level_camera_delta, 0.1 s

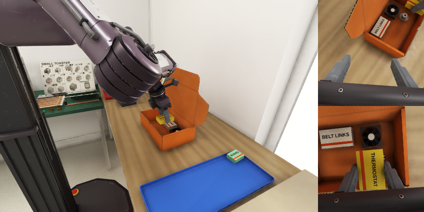R 29 346 609, 26 96 13, 44 0 -90, 45. L -59 241 868, 43 85 -32, -60 0 -80, 75. Base. Camera 465, 0 43 90, 100 -1 0

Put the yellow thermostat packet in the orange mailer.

R480522540500499500490 L499500500 B500500500
